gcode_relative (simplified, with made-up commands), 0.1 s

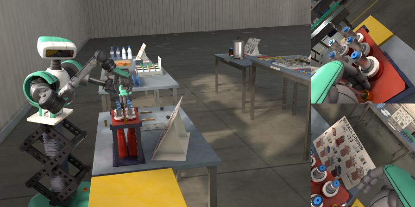R 565 -289 410, 0 -1 -100, 84 54 -1, 32, tips 15 23 124, 23 70 125, 7 70 126, -10 40 66, -22 39 60. L 495 -65 252, 0 0 -100, -30 95 0, 20, tips 14 -27 124, 24 -63 126, 6 -62 125, -10 -43 57, -22 -41 51. Base. Camera 1014 -1834 799, -17 94 -28, 99 16 -5

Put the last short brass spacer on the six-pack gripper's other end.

T1 G91 G1 X0.0 Y0.0 Z0.0 A0.0 B0.0 C0.0 S32.4
T2 G91 G1 X0.0 Y0.0 Z0.0 A0.0 B0.0 C0.0 S33.5
T2 M100 (thumb) 0.0 -1.3 0.0
T2 M100 (ring) 0.0 1.4 4.5
T2 M100 (little) -0.8 -1.6 1.3
